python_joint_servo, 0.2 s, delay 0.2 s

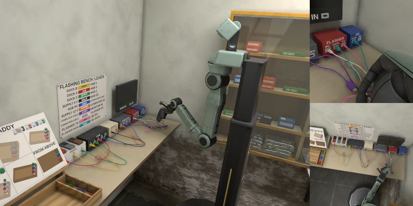R joints 15 -5 132 -8 -84 48, 534 -113 105, 36 24 -90, 55 -83 0, 0, tips 22 46 129, 25 63 131, 8 53 81, -13 50 73. Torso joints 604. Base. Camera -286 1391 817, 47 -83 -31, -85 -51 7
arm.servo_j([0.255, -0.087, 2.301, -0.144, -1.460, 0.846])
arm.gripper.move(0.000)
arm.move_thumb(0.022, 0.046, 0.129)
arm.move_index(0.025, 0.063, 0.131)
arm.move_middle(0.008, 0.053, 0.081)
arm.move_ring(-0.013, 0.050, 0.073)
torso.move(0.604)
base.move(0.000, 0.000, 0.000)

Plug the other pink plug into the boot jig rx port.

arm.servo_j([0.256, -0.198, 2.182, -0.199, -1.245, 0.944])
arm.move_thumb(0.022, 0.050, 0.127)
arm.move_index(0.025, 0.060, 0.129)
arm.move_middle(0.008, 0.053, 0.079)
arm.move_ring(-0.013, 0.050, 0.071)
